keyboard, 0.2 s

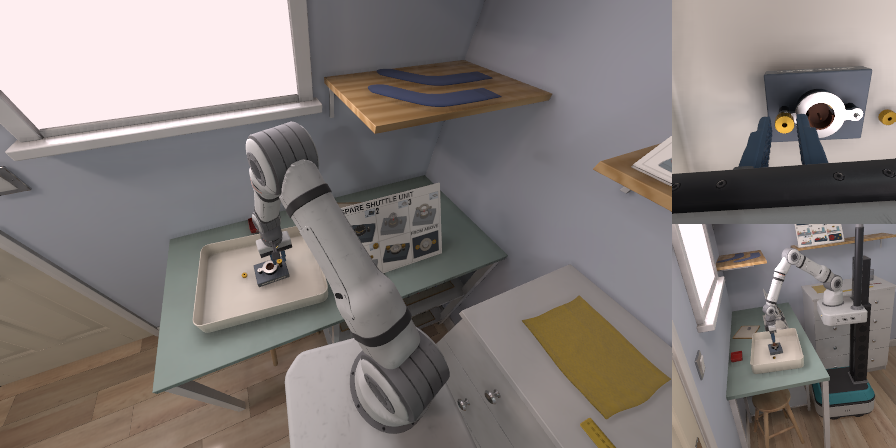R -214 754 499, 0 100 0, -91 0 -41, 25. Base. Head -14 48. Camera 828, 0 74 67, 100 0 0

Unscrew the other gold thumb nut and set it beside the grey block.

> s1 e23
